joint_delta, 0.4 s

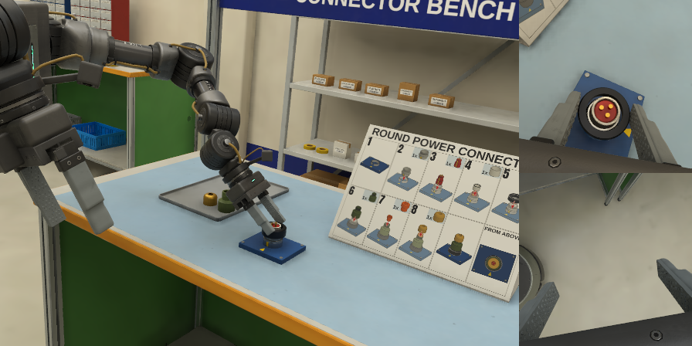R joints 1 117 15 143 -63 7 -73, 385 -426 305, 42 2 -91, 66 -69 30, 110. L joints 82 35 -110 103 -25 -39 -66, 633 148 62, 66 -29 -69, -40 -92 0, 55. Torso joints 849. Base. Camera 575 -962 551, 1 95 -32, 100 1 8

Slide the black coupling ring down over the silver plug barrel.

L496499499496506500495491 B500500500
